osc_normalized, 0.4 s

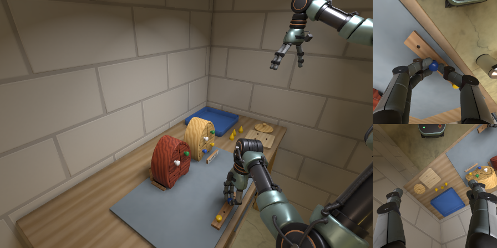R 622 19 1349, 0 0 -100, 0 100 0, 126, tips 0 -75 146, 12 74 147, -12 74 147. L 362 400 915, 2 14 -99, -99 17 0, 9, tips 0 14 144, 12 -13 146, -12 -12 146. Base. Camera -72 736 1520, 83 -29 -47, -32 -95 1

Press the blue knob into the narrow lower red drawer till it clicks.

[0.000, 0.000, 0.000, 0.000, 0.000, 0.000, -1.00, 0.000, 0.000, 0.000, 0.000, 0.000, 0.000, 0.000, 0.000, 0.000, 0.049, 0.056, 0.103, -0.021, -0.170, 0.120, 1.00, 0.000, 0.000, 0.000, 0.000, 0.000, 0.000, 0.000, 0.000, 0.000, 0.000, 0.000, 0.000]
